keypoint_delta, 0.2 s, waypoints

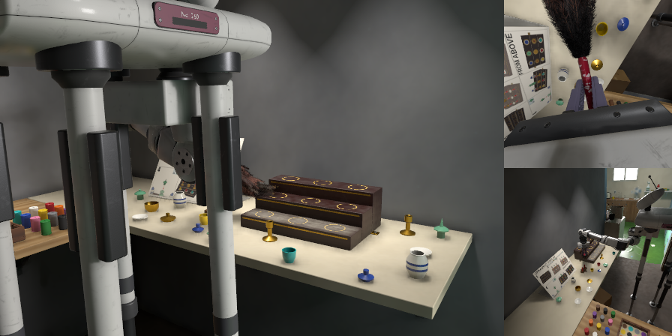R -200 223 1493, -21 98 2, -9 0 -100, 14. Base. Camera 485, 0 20 98, 100 2 0

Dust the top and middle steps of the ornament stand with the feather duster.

R469488467499499485501499514 B500500500
